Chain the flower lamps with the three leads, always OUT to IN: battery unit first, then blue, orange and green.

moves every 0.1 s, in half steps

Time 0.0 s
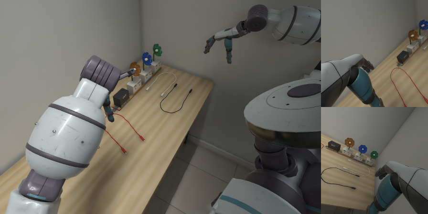C547 R581629472500600500428500569119t521486652i530630654m506630655e709582416 L444630370500600500572500431119t522514652i530370654m506370654e433624252

hold
Ri499500500m500498500
Ri497500500m500476498
Ri494500500m501446482
Ri493500499m502434454
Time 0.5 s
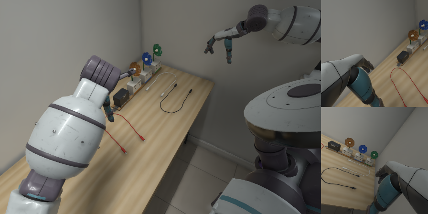C547 R581629472500600500428500569102t521486652i525629653m506588644e709582416 L444630370500600500572500431119t522514652i530370654m506370654e433624252

Rm502452449
Rm502479463
Rm501495485
Rm500498492
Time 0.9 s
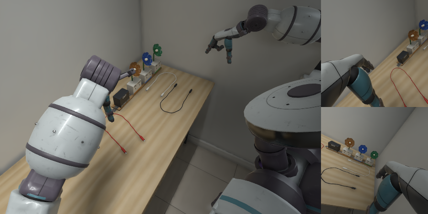C547 R581629472500600500428500569084t521486652i522625654m508555598e709582416 L444630370500600500572500431119t522514652i530370654m506370654e433624252

Ri499499500m500500494
R500496500t500503501i499496500m500500496
R500490500t500507501i500493500
R500490500t500510501i500493499
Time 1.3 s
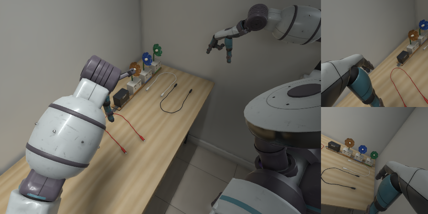C547 R581628472500600500428500569074t522491653i521617656m508554593e709582416 L444630370500600500572500431119t522514652i530370654m506370654e433624252

Rt500511501i500493499
Rt500510500i500493499
Rt500510500i500492500
Rt500511500i500490496
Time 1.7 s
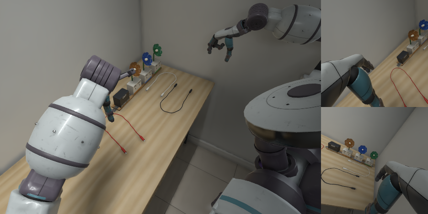C547 R581628472500600500428500569056t522505653i522607655m508554593e709581416 L444630370500600500572500431119t522514652i530370654m506370654e433624252

Rt500509498i501490490
Rt500510493i502490486
Rt502510486i503491485
Rt502510482i502491490 L500502500
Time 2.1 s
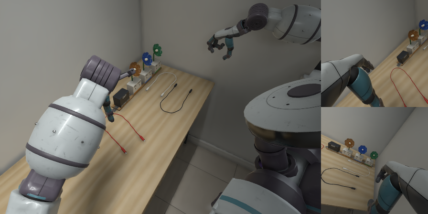C547 R581628472500600500428500569034t523519643i524592638m508554593e709581416 L444630370500600500572500431119t522514652i530370654m506370654e433624252

R500502500t502507487i502491496e501494502 Le502494496
Rt500508493i501490499e501490502 Le503490493
Rt500509498i501495500e502486503 Le504486492
Rt500509500i500496500e502486503 Le504488492
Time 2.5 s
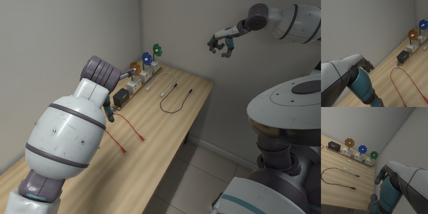C547 R581628472500600500428500569019t524529633i526583635m508554593e709580416 L444630370500600500572500431119t522514652i530370654m506370654e433623251

Rt500507500e502482503 Le505484489
Rt500502500e501482504 L500504500e505482489
R500502500t500501500e502480506 Le506480487
Re502478506 Le506478487
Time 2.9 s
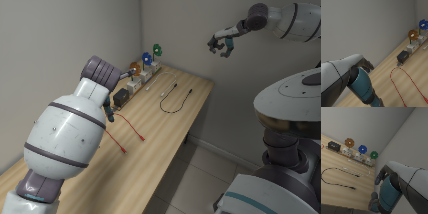C547 R581628472500600500428500569014t524534634i526581636m508554593e710576417 L444630370500600500572500431119t522514652i530370654m506370654e434619249

Rt501501499i501497499m500500499e502476506 Le506476487
Rt500500499i500500499m501500500e502476506 Le506474487
Rt500501500m501500500e502474506 Le506472487
R500502500i500501500m500500501e502476506 Le506472487
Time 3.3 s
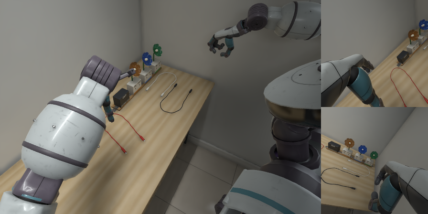C547 R581628472500600500428500569013t524534633i526581635m509554593e710571418 L444630370500600500572500431119t522514652i530370654m506370654e436614246

Rm499500500e500478507 Le507476488
Re501480509 L500502500e507476488
Re501478509 Le508472487
R500502500e501478509 Le508468487
